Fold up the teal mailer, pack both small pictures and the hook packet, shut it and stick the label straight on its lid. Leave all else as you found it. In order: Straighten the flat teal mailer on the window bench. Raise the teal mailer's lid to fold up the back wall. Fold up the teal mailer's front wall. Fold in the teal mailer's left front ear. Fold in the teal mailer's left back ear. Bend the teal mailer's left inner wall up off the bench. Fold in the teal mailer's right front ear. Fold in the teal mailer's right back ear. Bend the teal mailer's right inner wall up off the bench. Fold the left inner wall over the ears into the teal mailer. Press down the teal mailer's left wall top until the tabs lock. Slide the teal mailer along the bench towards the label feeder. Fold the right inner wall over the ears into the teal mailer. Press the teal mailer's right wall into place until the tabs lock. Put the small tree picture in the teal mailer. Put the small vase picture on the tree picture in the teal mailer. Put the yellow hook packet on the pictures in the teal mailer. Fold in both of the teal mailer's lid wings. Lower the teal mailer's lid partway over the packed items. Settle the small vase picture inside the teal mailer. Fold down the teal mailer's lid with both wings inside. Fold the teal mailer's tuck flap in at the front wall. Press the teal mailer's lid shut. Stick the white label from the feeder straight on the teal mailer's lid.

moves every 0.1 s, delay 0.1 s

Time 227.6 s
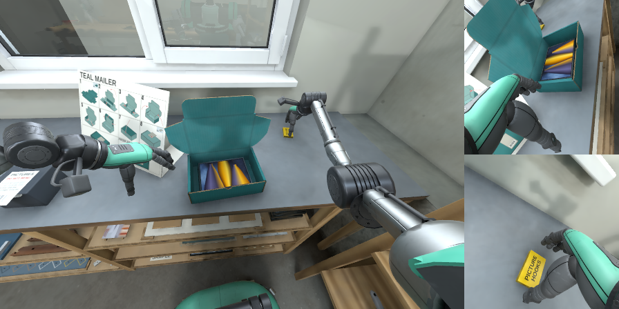C546 R574607408500600502514498599093t515493624i521601625m504601625r487601622l472601604e571570298 L450589312505600505430506429096t515512623i521395624m504394625r488393621l471396602e377551229 E488536

R503518500500504500500t500509502i500497501m500498500
R502519500t500503501i500499500m500499500r500498500
R501511500t500505501i500498501m500499500
R500508500t500507501i500496501m500498501
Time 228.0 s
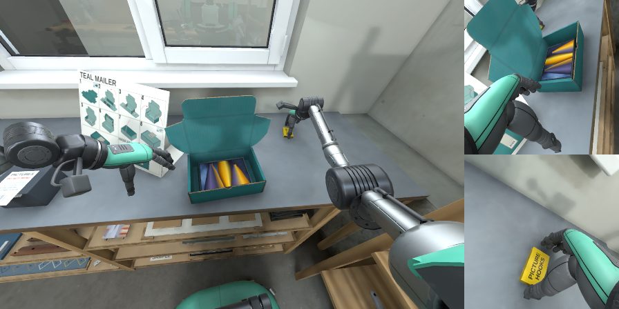C546 R575612408500600502518498598086t515498625i521599626m504600625r487599622l472599605e570571298 L450589312505600505430506429096t515512623i521395624m504394625r488393621l471396602e377551229 E488536

R500507500t500510501i500495501m500497500
R500506499m500498500
hold
hold
